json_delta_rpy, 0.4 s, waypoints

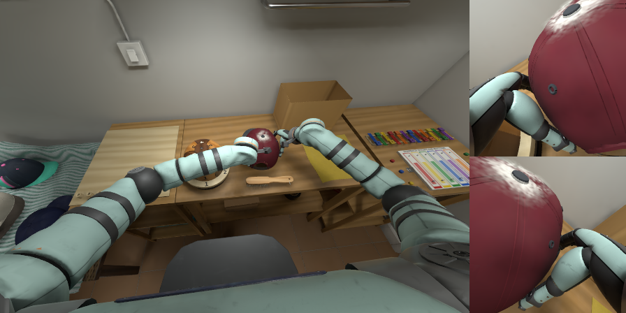R 524 -242 890, -3 19 -98, 99 13 0, 81, tips 13 -10 103, 17 89 104, 3 90 105. L 492 -94 882, 5 -20 -98, -96 -27 0, 81, tips 12 10 103, 17 -90 104, 3 -89 106. Base. Head -6 51. Camera 101 -10 1428, 58 -7 -81, -11 -99 1

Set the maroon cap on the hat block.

{"right": {"position": {"x": -0.5, "y": 3.5, "z": 56.6}, "rotation": {"roll": 0.1, "pitch": 0.1, "yaw": 0.5}, "thumb": {"thumb_x": 2.8, "thumb_y": -0.9, "thumb_z": -0.1}, "index": {"index_x": 4.9, "index_y": 0.9, "index_z": -0.7}, "middle": {"middle_x": 0.4, "middle_y": 0.2, "middle_z": -0.1}}, "left": {"position": {"x": 0.4, "y": -2.4, "z": 57.8}, "rotation": {"roll": 0.1, "pitch": 0.0, "yaw": -0.4}, "thumb": {"thumb_x": 3.4, "thumb_y": 0.7, "thumb_z": -0.1}, "index": {"index_x": 4.3, "index_y": 0.1, "index_z": 0.2}, "middle": {"middle_x": 0.0, "middle_y": -0.2, "middle_z": 0.0}}}
